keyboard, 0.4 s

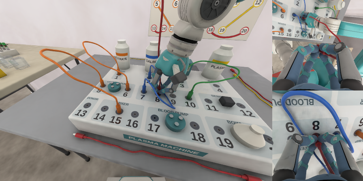R 77 198 233, -19 98 5, -53 -15 84, 6, tips 0 -10 120, 10 0 121, 0 9 121, -9 0 121. L -43 -118 190, 61 79 10, 43 -43 79, 4, tips 0 14 121, 6 0 122, 0 -4 122, -14 0 121. Base. Head 0 41. Camera 1053, 0 66 75, 100 0 0

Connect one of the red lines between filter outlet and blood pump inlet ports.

R> a1 f5 w1 x6 L> x4
